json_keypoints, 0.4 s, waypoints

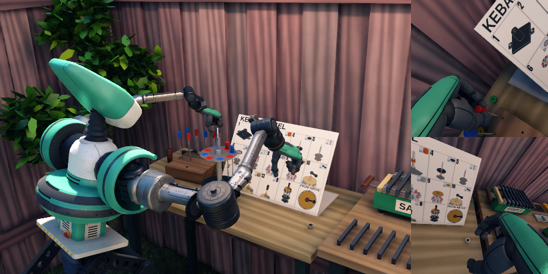R 541 -392 241, 5 16 -99, 94 -34 -1, 45, tips 15 17 124, 24 76 125, 7 77 125, -10 40 66, -21 39 60. L 736 157 188, 0 0 -100, -97 26 0, 7, tips 14 -35 125, 21 -55 126, 4 -59 126, -10 -40 66, -21 -39 60. Base. Camera -529 -1230 888, 61 70 -36, 74 -67 -5
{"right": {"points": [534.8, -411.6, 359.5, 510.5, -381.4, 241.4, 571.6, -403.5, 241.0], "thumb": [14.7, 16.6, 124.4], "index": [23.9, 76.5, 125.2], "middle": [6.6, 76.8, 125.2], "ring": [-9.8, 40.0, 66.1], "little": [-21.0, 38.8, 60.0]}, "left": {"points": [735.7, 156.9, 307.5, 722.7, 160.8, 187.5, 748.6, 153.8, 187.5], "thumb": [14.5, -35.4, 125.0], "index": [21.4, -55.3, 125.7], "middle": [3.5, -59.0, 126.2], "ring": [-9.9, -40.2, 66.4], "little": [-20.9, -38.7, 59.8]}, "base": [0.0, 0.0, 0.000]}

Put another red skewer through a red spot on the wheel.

{"right": {"points": [534.5, -411.8, 359.7, 510.5, -381.6, 241.6, 571.2, -403.6, 241.3], "thumb": [14.8, 16.4, 124.4], "index": [23.6, 76.2, 125.7], "middle": [6.6, 76.8, 125.1], "ring": [-9.9, 40.1, 66.3], "little": [-20.8, 39.2, 59.8]}, "left": {"points": [730.4, 148.5, 374.7, 720.6, 150.5, 254.7, 739.9, 145.2, 254.7], "thumb": [15.3, -44.1, 122.7], "index": [21.5, -50.1, 123.9], "middle": [4.2, -55.3, 125.6], "ring": [-9.2, -40.2, 65.9], "little": [-21.3, -38.6, 59.8]}, "base": [0.0, -0.1, 0.000]}
